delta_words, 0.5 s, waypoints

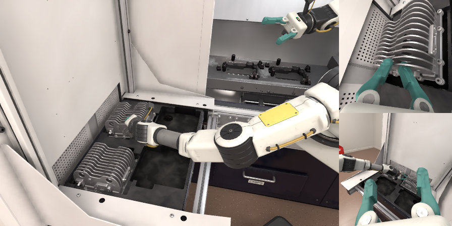R 318 247 763, -94 9 -33, -34 -42 84, 72. L -150 607 763, -39 44 81, 60 79 -14, 11. Camera 1564, 0 59 81, 100 0 0

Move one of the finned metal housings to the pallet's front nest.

R right 0 tipaway 0 L right 14 up 13 near 3 tipnear 1 ccw 2 tipright 5 close 10
